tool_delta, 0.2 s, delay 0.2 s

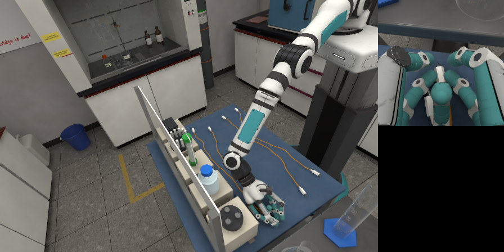R 176 758 297, 45 60 -66, -76 65 7, 25, tips 0 -28 146, 27 -9 147, 8 9 148, 13 -17 93, -13 -4 149. Base. Camera 775, -12 66 75, 98 18 0

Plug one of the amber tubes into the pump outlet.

R510486487500500500497t500500500i500500500m499499499r500500500l503501498 B500500500
